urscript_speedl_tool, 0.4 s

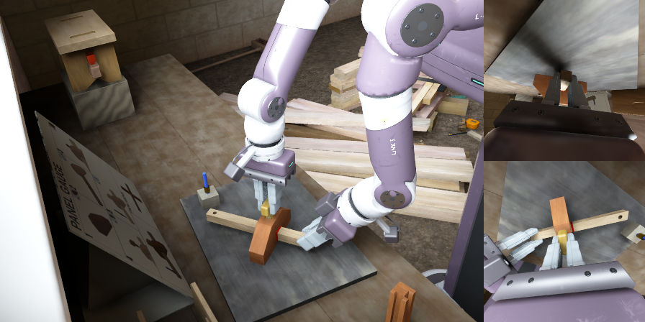R 3 568 653, 0 100 -1, -88 0 48, 15. L 74 630 617, -58 77 27, -43 0 -90, 19. Base. Camera 676, -5 58 82, 100 9 0

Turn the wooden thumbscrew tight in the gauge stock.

speedl(in_tool([0.000, -0.001, 0.001, 0.00, 0.01, 0.31]), a=5) # right
rq_move(110) # right
speedl(in_tool([0.000, 0.000, 0.000, 0.00, 0.00, 0.00]), a=5) # left
rq_move(255) # left
set_base([0.000, 0.000, 0.000])
